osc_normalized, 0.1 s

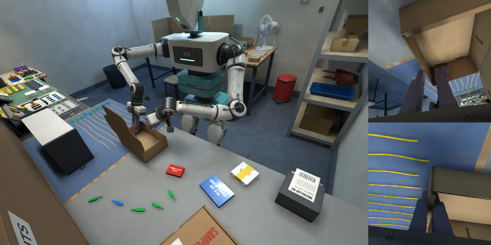R 516 -160 37, 38 -3 -93, 8 100 0, 8. L 487 -10 111, -4 -68 -73, 97 -20 13, 22. Base. Camera 900 610 660, -58 -54 -60, -62 78 -11

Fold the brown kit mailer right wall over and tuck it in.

[0.000, 0.000, 0.000, 0.000, 0.000, 0.000, 0.99, 0.067, -0.061, 0.008, -0.007, -0.180, -0.194, 0.97, 0.000, 0.000, 0.000]
